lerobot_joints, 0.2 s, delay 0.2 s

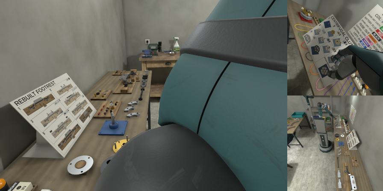R joints 53 -5 143 5 0, 309 -299 226, 0 0 -100, 61 -79 0, 33, tips 15 23 125, 24 71 125, 6 71 125. Torso joints 699. Base. Camera 274 -220 508, -90 -22 -39, -22 98 -4
{"j1.pos": 52.5, "j2.pos": -4.7, "j3.pos": 142.9, "j4.pos": 4.6, "j5.pos": -0.1, "grip.pos": 34, "thumb_x.pos": 15.1, "thumb_y.pos": 22.9, "thumb_z.pos": 124.5, "index_x.pos": 24.0, "index_y.pos": 70.9, "index_z.pos": 125.4, "middle_x.pos": 6.1, "middle_y.pos": 70.9, "middle_z.pos": 125.4, "t1.pos": 698.7, "forward.pos": 0.0, "left.pos": 0.0, "turn_left.pos": 0.0}

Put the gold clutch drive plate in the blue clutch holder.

{"j1.pos": 52.6, "j2.pos": -4.7, "j3.pos": 142.9, "j4.pos": 4.6, "j5.pos": -0.2, "grip.pos": 34, "thumb_x.pos": 15.2, "thumb_y.pos": 22.7, "thumb_z.pos": 124.5, "index_x.pos": 23.9, "index_y.pos": 71.1, "index_z.pos": 125.1, "middle_x.pos": 6.0, "middle_y.pos": 71.1, "middle_z.pos": 125.4, "t1.pos": 698.7, "forward.pos": -11.3, "left.pos": 0.0, "turn_left.pos": -0.3}
